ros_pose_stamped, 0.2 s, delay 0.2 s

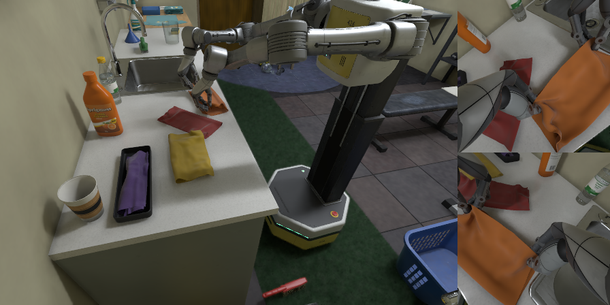R 665 -317 958, -38 9 -92, 89 32 -34, 0, tips 17 44 133, 26 57 136, 6 58 135, -11 59 132. L 638 -117 958, -36 -5 -93, -93 15 34, 0, tips 17 -44 135, 25 -58 137, 7 -59 135, -11 -60 132. Base. Camera 826 815 1505, -23 -72 -66, -96 28 3
right_pose: {position: {x: 0.6645, y: -0.3171, z: 0.9582}, orientation: {x: -0.577, y: -0.792, z: 0.077, w: 0.185}}
right_gripper: {position: 0.0000}
right_thumb: {thumb_x: 0.0175, thumb_y: 0.0436, thumb_z: 0.1333}
right_index: {index_x: 0.0258, index_y: 0.0569, index_z: 0.1359}
right_middle: {middle_x: 0.0064, middle_y: 0.0576, middle_z: 0.1349}
right_ring: {ring_x: -0.0112, ring_y: 0.0587, ring_z: 0.1321}
left_pose: {position: {x: 0.6384, y: -0.1174, z: 0.9576}, orientation: {x: 0.643, y: -0.744, z: -0.098, w: 0.155}}
left_gripper: {position: 0.0000}
left_thumb: {thumb_x: 0.0174, thumb_y: -0.0437, thumb_z: 0.1347}
left_index: {index_x: 0.0253, index_y: -0.0583, index_z: 0.1369}
left_middle: {middle_x: 0.0065, middle_y: -0.0587, middle_z: 0.1350}
left_ring: {ring_x: -0.0114, ring_y: -0.0599, ring_z: 0.1321}
base: {forward: 0.0000, left: 0.0000, turn_left: 0.000}

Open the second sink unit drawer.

right_pose: {position: {x: 0.6677, y: -0.3173, z: 0.9596}, orientation: {x: -0.577, y: -0.792, z: 0.077, w: 0.185}}
right_gripper: {position: 0.0312}
right_thumb: {thumb_x: 0.0144, thumb_y: 0.0271, thumb_z: 0.1346}
right_index: {index_x: 0.0251, index_y: 0.0735, index_z: 0.1357}
right_middle: {middle_x: 0.0064, middle_y: 0.0739, middle_z: 0.1356}
right_ring: {ring_x: -0.0112, ring_y: 0.0746, ring_z: 0.1316}
left_pose: {position: {x: 0.6435, y: -0.1126, z: 0.9596}, orientation: {x: 0.643, y: -0.744, z: -0.098, w: 0.155}}
left_gripper: {position: 0.0309}
left_thumb: {thumb_x: 0.0145, thumb_y: -0.0272, thumb_z: 0.1345}
left_index: {index_x: 0.0252, index_y: -0.0742, index_z: 0.1353}
left_middle: {middle_x: 0.0065, middle_y: -0.0727, middle_z: 0.1350}
left_ring: {ring_x: -0.0114, ring_y: -0.0736, ring_z: 0.1316}
base: {forward: -0.0001, left: 0.0000, turn_left: -0.001}
